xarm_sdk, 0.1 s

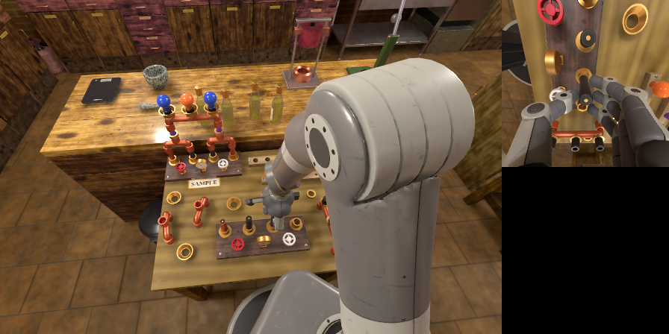R 325 297 148, 3 0 -100, 79 62 3, 23, tips 0 -24 177, 30 15 178, 0 23 180, -30 15 178. Base. Head 32 55. Camera 1 195 922, 48 30 -82, 53 -85 0
arm.set_servo_cartesian([325.3, 296.6, 148.4, 178.4, 1.2, 128.1])
arm.set_gripper_position(130)
arm.move_thumb(0.0, -23.7, 176.9)
arm.move_index(30.3, 15.2, 177.7)
arm.move_middle(0.0, 22.9, 179.8)
arm.move_ring(-30.3, 15.3, 177.6)
base.move(0.0, 0.0, 0.0)
head.move(32.3, 55.3)

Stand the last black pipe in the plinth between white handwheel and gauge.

arm.set_servo_cartesian([326.2, 297.3, 150.3, 178.3, 1.2, 128.1])
arm.set_gripper_position(186)
arm.move_thumb(0.0, -30.7, 175.9)
arm.move_index(30.3, 25.2, 177.7)
arm.move_middle(0.0, 27.9, 178.8)
arm.move_ring(-30.3, 24.3, 177.6)
head.move(32.1, 55.3)
